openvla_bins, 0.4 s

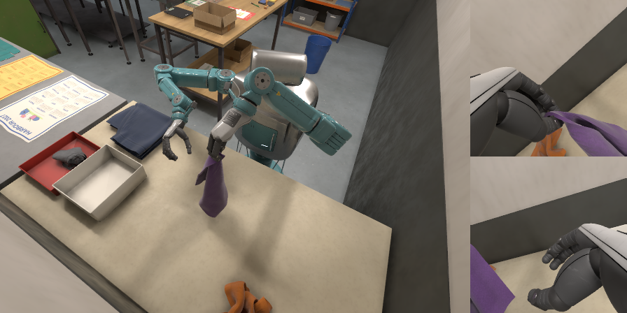R -204 -10 842, 45 89 -2, -78 38 -50, 43, tips 15 18 124, 21 76 125, 4 77 125. L -50 -7 621, -23 72 65, 50 -48 72, 0, tips 17 -41 123, 23 -55 125, 5 -52 123. Base. Camera 1684, 7 -61 -79

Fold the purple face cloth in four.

132 132 134 115 165 133 116 128 128 128 128 128 128 128 128 128 130 123 124 123 131 125 0 128 128 128 128 128 128 128 128 128 128 128 128
